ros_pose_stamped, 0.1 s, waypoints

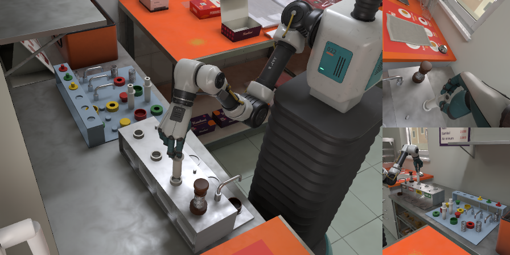R 548 -152 1050, 0 0 -100, 88 47 0, 13, tips 15 32 123, 24 59 125, 6 61 125, -10 43 56, -22 42 51. Base. Camera 1085 408 1834, -54 -52 -67, -74 67 7
pose: {position: {x: 0.5482, y: -0.1525, z: 1.0498}, orientation: {x: -0.512, y: -0.859, z: 0.000, w: 0.000}}
gripper: {position: 0.0134}
thumb: {thumb_x: 0.0150, thumb_y: 0.0319, thumb_z: 0.1235}
index: {index_x: 0.0240, index_y: 0.0595, index_z: 0.1251}
middle: {middle_x: 0.0058, middle_y: 0.0611, middle_z: 0.1249}
ring: {ring_x: -0.0100, ring_y: 0.0432, ring_z: 0.0559}
little: {little_x: -0.0220, little_y: 0.0421, little_z: 0.0511}
base: {forward: 0.0000, left: 0.0000, turn_left: 0.000}

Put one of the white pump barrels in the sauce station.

pose: {position: {x: 0.5481, y: -0.1534, z: 1.0411}, orientation: {x: -0.513, y: -0.859, z: 0.000, w: 0.000}}
gripper: {position: 0.0004}
thumb: {thumb_x: 0.0161, thumb_y: 0.0445, thumb_z: 0.1194}
index: {index_x: 0.0229, index_y: 0.0545, index_z: 0.1239}
middle: {middle_x: 0.0054, middle_y: 0.0542, middle_z: 0.1219}
ring: {ring_x: -0.0098, ring_y: 0.0435, ring_z: 0.0555}
little: {little_x: -0.0215, little_y: 0.0417, little_z: 0.0514}
base: {forward: -0.0004, left: 0.0004, turn_left: 0.000}
